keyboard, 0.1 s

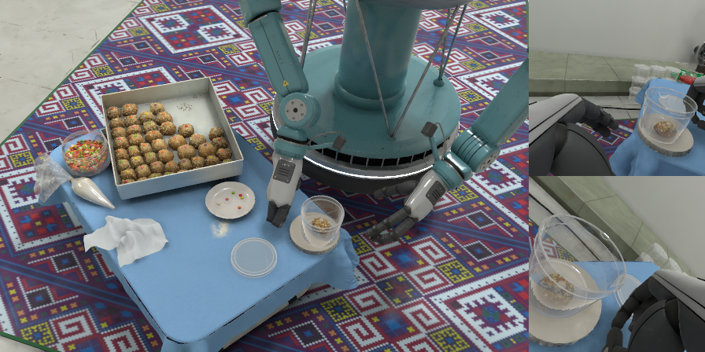R 48 835 689, -3 100 -1, -37 -2 -93, 0, tips 17 38 106, 19 53 107, 7 44 69. L 235 813 688, -73 65 19, 25 0 97, 92, tips 15 7 124, 21 -100 125, 4 -100 125. Camera 851, 1 72 70, 100 -2 0

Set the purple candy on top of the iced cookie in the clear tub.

L> x1
